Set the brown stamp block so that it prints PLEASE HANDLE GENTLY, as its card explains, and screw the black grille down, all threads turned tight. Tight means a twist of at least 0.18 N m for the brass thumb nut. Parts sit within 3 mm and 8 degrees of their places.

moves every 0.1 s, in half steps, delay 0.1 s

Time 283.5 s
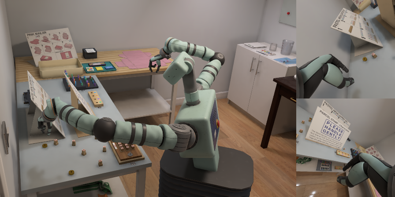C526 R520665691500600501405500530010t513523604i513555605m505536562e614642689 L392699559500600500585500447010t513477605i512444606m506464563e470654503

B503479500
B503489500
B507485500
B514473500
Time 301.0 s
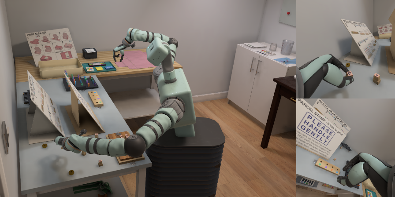C526 R461666730500600500400500496010t513523604i513555605m505536562e550642758 L409724568499574567598515484004t513474604i513451605m506463557e498680510

L518540497513490476500e500526502
L506544498504498492500e498536506
L502534500e496536508
L502520500e498524506
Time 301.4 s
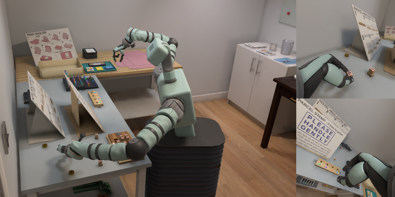C526 R461666730500600500400500496010t513523604i513555605m505536562e550642758 L412733568507566575600500491004t513474604i513451605m506463557e500684509

L502508498e500512504
L502500496
L502498496
L502498496
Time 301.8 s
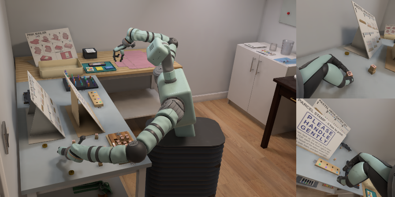C526 R461666730500600500400500496010t513523604i513555605m505536562e550642758 L412735567507566574600500491004t513474604i513451605m506463557e500688510

hold
hold
hold
Lt500497499i500503499m500500499
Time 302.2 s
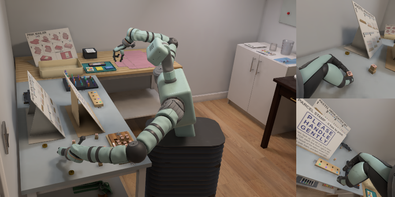C526 R461666730500600500400500496010t513523604i513555605m505536562e550642758 L412735567507566574600500491004t513474604i513451605m506463557e500688510

Lt501500500i500501500m500500499
Lt500501500i500499500m500500501
Lt500501500i500498500m500500501
Lt500502500i500497500
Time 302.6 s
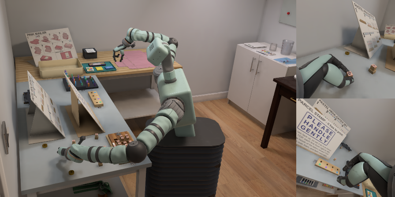C526 R461666730500600500400500496010t513523604i513555605m505536562e550642758 L412735567507566574600500491006t513475604i513450605m506463557e500688510

Lt500503500i500497500
Li500495500
Lt500501500m500500502
Lm500501503
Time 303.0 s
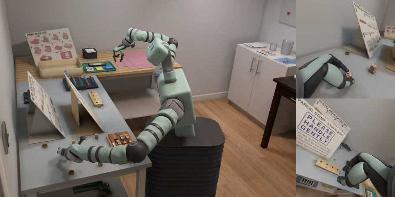C526 R461666730500600500400500496010t513523604i513555605m505536562e550642758 L412735567507567574600500491011t513478604i513446605m506463557e500688510

Li499498500m500501503
L502496500m500500502
L502492500m500500502
L502484500
L502478500
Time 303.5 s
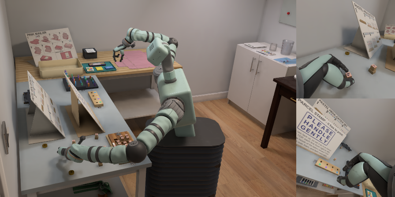C526 R461666730500600500400500496010t513523604i513555605m505536562e550642758 L412734567507567574600500491012t513478604i513443605m506464561e500687510

L502472500
L502466500
L502462500
L502462500
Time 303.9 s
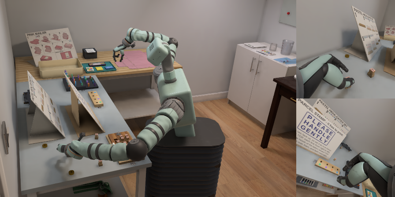C526 R461666730500600500400500496010t513523604i513555605m505536562e550642758 L412729567507567574600500491012t513478604i513443605m506464562e500684509

L502464502
L502470500
L502480500
hold
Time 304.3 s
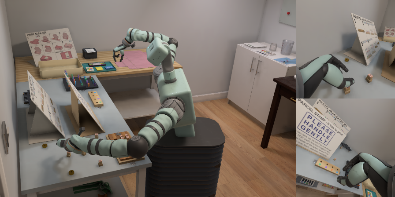C526 R461666730500600500400500496010t513523604i513555605m505536562e550642758 L412722567507567574600500491012t513478604i513443605m506464562e501680508

hold
hold
L502496500
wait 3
L502498502482500501500
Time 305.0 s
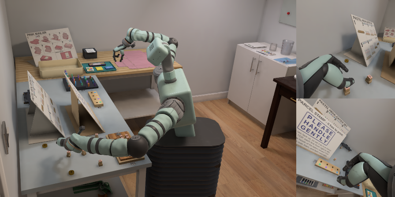C526 R461666730500600500400500496010t513523604i513555605m505536562e550642758 L412721567507567574600500491012t513478604i513443605m506464562e501680508

L504498504464500503500
L504496506450500506500
L504498506440502508500
L504498506438502506500
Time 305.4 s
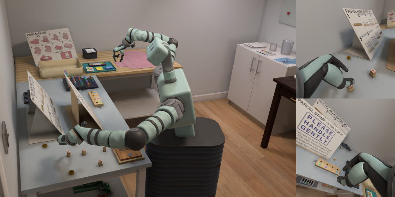C526 R461666730500600500400500496010t513523604i513555605m505536562e550642758 L412722567505585552600500490012t513478604i512443605m506464562e499671509

L504498506442500506500
L502500504450500506500
L502500504460500504500
L502498502470500503500
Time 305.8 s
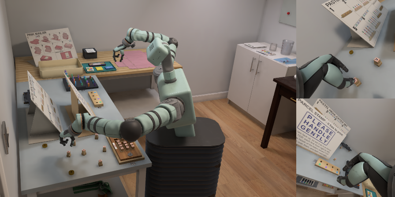C526 R461666730500600500400500496010t513523604i513555605m505536562e550642758 L413723567501599514599501490012t513478604i512443605m506464562e494664513

L502498502478502501500
L504498502486500501500
hold
L502498500500500500500
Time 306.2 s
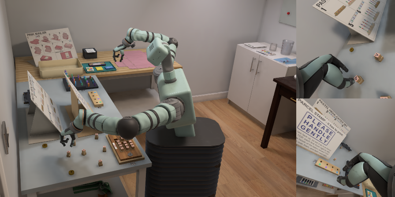C526 R461666730500600500400500496010t513523604i513555605m505536562e550642758 L413723567499600500599501490012t513478604i512443605m506464562e491663516

hold
hold
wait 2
L504522500500498500500e492506506
L504546500500496500500
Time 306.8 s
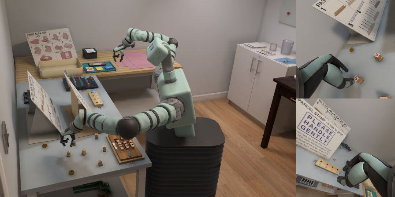C526 R461666730500600500400500496010t513523604i513555605m505536562e550642758 L413724567500600500599500490012t513478604i512443605m506464562e490663516

L502546500500494500500
L502534498
L502518498500498500500
hold
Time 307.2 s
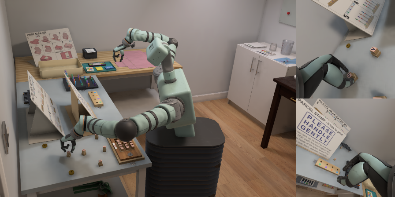C526 R460666730500600500400500496010t513523604i513555605m505536562e550642758 L413733567500600500600500493012t513478604i512443605m506464562e489667517

hold
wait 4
Lt500496500i501505500
hold
Lt500496500i500505500
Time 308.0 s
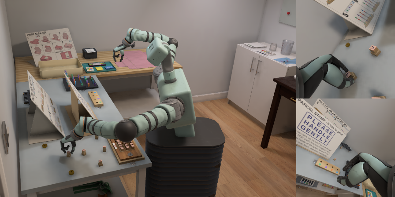C526 R461666730500600500400500496010t513523604i513555605m505536562e550642758 L413734567500600500600500493010t513477604i513444605m506464562e489667517

Lt500496500i500505500
Li500505500
Lt499500500i500501500
Lt500496499i501505498m500499499
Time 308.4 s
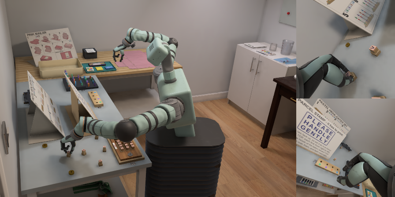C526 R461666730500600500400500496010t513523604i513555605m505536562e550642758 L413734567500600500600500493004t513473605i513449606m506464562e489667517

Lt500495498m500500498
L502484500t501493498i501506498m500500497
L502460500
L506438510500508500500m500500497
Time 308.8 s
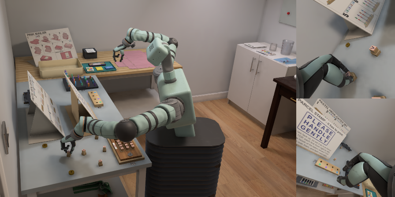C526 R461666730500600500400500496010t513523604i513555605m505536562e550642758 L413733567500600500600500493003t513473604i513450605m506464560e489666517

L513426531500526500500
L520436553500544500500
L525464571500560500500m500499498
L527484577500566498500
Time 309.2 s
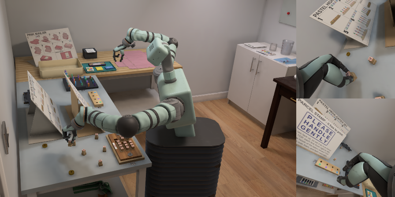C526 R461666730500600500400500496010t513523604i513555605m505536562e550642758 L415720573500600500597500475003t513473604i513450605m506464557e490661517

L525490573502564498500
L522492563502554500500
L518494551502544500500
L515494537502530500500
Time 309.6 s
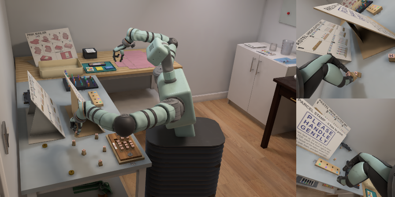C526 R460666730500600500400500496010t513523604i513555605m505536562e550642758 L420717589500600499576500434004t513473604i513450605m506463556e486662520

L507496516502514500500
Le496494506
hold
hold
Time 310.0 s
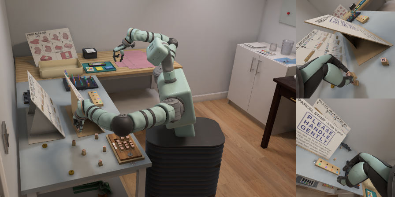C526 R461666730500600500400500496010t513523604i513555605m505536562e550642758 L421717594500600500566500424004t513473604i513450605m506463556e484663521

L504498498
B496500500
B486502501
B472503502
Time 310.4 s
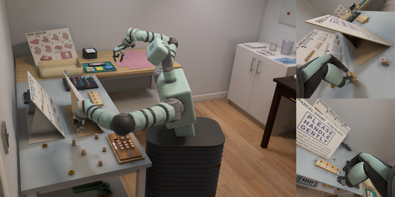C526 R461666730500600500400500496010t513523604i513555605m505536562e551642758 L422717594500600500566500425004t513473604i513450605m506463556e485662521

B459505502
B450506502
B444506502
B444506502
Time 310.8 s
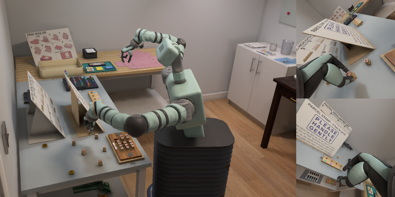C526 R478666728500600500400500496010t513523604i513555605m505536562e568642756 L439717592500600500566500425004t513473604i513450605m506463556e503662519

B448506502
B456505502
B468504502
B482502501
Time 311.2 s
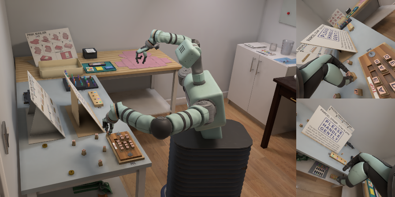C526 R500665726499600500400499495010t513523604i513555605m505536562e588642755 L463716589500600501567501425004t513473604i513450605m506463556e526662518

hold
hold
hold
hold
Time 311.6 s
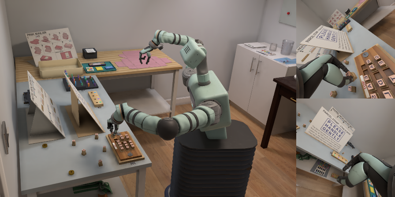C526 R503666725500600500400500495010t513523604i513555605m505536562e592642755 L466717589500600500567500426004t513473604i513450605m506463556e530663517

hold
hold
hold
hold
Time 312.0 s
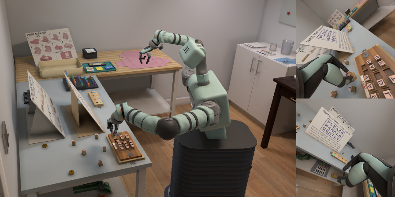C526 R504666725499600500400499495010t513523604i513555605m505536562e593642755 L467717589500600500567501426004t513473604i513450605m506463556e531662517

hold
hold
L505500518497516490500
L504504540493532478500
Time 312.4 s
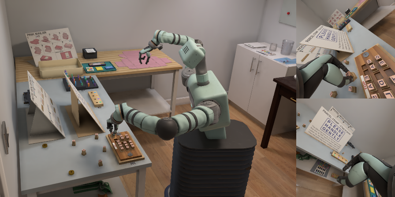C526 R503666725500600500400500495010t513523604i513555605m505536562e593642755 L466717589500600500567500426004t513473604i513450605m506463556e531662517

L501504548493536474500
L502504546495534474500
L504508534499526480500
L505510522501518488500
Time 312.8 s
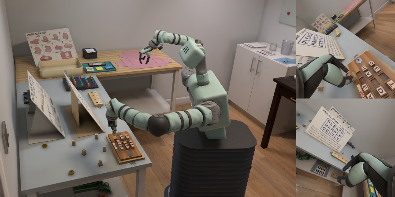C526 R503666725500600500400500495010t513523604i513555605m505536562e593642755 L467719598518598494545486412004t513473604i513450605m506463556e521665529

L505504510500508494500
hold
L502498498500500500500
hold
